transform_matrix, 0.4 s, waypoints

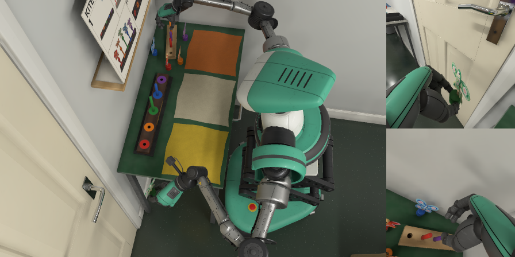R 598 -482 919, 0 0 -100, 99 -17 0, 28, tips 15 26 124, 24 68 126, 6 68 125, -10 40 66, -21 39 60. L 516 304 883, 58 -22 -78, -37 -93 -1, 11, tips 15 -29 124, 15 -64 125, 6 -45 62, -10 -43 56, -22 -42 51. Base. Camera 278 706 2293, 8 -44 -89, -99 -14 -2
right matrix: 0.169 0.986 0.001 0.598 0.986 -0.169 0.000 -0.482 0.000 0.001 -1.000 0.919; gripper: 0.028; thumb: 0.015 0.026 0.124; index: 0.024 0.068 0.126; middle: 0.006 0.068 0.125; ring: -0.010 0.040 0.066; little: -0.021 0.039 0.060
left matrix: 0.728 -0.368 0.579 0.516 -0.293 -0.930 -0.222 0.304 0.620 -0.008 -0.785 0.883; gripper: 0.011; thumb: 0.015 -0.029 0.124; index: 0.015 -0.064 0.125; middle: 0.006 -0.045 0.062; ring: -0.010 -0.043 0.056; little: -0.022 -0.042 0.051
base: 0.000 0.000 0.000

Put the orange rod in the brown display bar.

right matrix: 0.194 0.981 -0.007 0.596 0.981 -0.194 0.004 -0.553 0.003 -0.008 -1.000 0.903; ring: -0.010 0.041 0.065
left gripper: 0.000; thumb: 0.015 -0.041 0.121; index: 0.017 -0.052 0.122; ring: -0.010 -0.043 0.055; little: -0.022 -0.042 0.050
